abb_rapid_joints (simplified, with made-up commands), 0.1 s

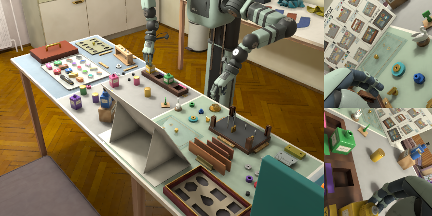R joints 124 3 20 123 -1 30 -31, 435 -56 81, 0 0 -100, 82 57 0, 16, tips 13 25 104, 21 54 105, 5 53 105, -9 36 47. L joints 138 98 37 109 49 14 -84, 432 451 110, -1 0 -100, -100 1 1, 51, tips 12 -8 104, 20 -70 105, 6 -71 106, -8 -34 56. Torso joints 743. Base. Camera 1495 1325 942, -53 -64 -56, -77 64 0
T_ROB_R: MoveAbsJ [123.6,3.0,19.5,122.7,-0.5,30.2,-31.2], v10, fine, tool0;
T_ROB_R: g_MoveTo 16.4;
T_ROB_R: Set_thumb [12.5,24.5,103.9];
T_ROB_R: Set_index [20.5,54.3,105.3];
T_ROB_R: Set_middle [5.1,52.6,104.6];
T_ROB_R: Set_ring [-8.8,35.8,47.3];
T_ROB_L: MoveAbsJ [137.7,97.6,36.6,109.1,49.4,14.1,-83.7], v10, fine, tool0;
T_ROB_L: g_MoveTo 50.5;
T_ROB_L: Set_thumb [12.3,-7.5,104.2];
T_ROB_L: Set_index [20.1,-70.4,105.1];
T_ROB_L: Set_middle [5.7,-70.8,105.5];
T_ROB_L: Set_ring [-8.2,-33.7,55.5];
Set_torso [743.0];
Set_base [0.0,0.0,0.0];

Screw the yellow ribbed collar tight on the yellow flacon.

T_ROB_R: MoveAbsJ [124.1,-0.9,22.6,123.8,9.1,34.0,-14.8], v200, fine, tool0;
T_ROB_R: g_MoveTo 1.1;
T_ROB_R: Set_thumb [15.6,40.6,98.9];
T_ROB_R: Set_index [18.5,44.0,102.2];
T_ROB_R: Set_middle [5.0,46.8,102.5];
T_ROB_R: Set_ring [-8.8,35.5,48.1];
T_ROB_L: g_MoveTo 51.2;
T_ROB_L: Set_thumb [12.2,-7.5,104.1];
T_ROB_L: Set_index [20.1,-69.9,105.0];
T_ROB_L: Set_middle [5.6,-70.8,105.6];
T_ROB_L: Set_ring [-8.2,-33.6,55.6];
Set_base [-0.1,0.2,0.0];
